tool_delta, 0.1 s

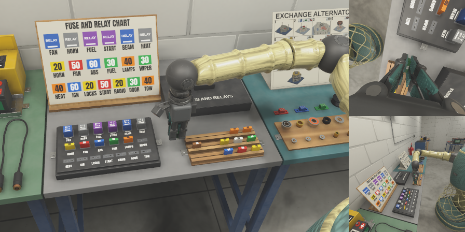R 58 847 757, 1 100 -1, -20 1 98, 8. Base. Camera 1747, 4 71 70, 100 -6 0

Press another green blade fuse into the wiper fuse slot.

R555524503499501500492 B500500500
